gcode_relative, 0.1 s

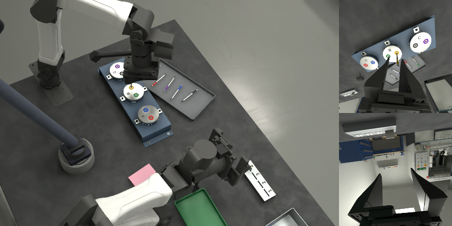R 348 -295 129, 97 0 -25, -2 100 -7, 75. L 239 105 117, 4 1 -100, 63 78 3, 30. Camera -199 -674 1306, 33 43 -84, 83 -55 5

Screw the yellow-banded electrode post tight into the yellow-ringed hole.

T2 G91 G1 X-0.9 Y-0.3 Z8.6 A-1.5 B-1.5 C-0.2 S29.8
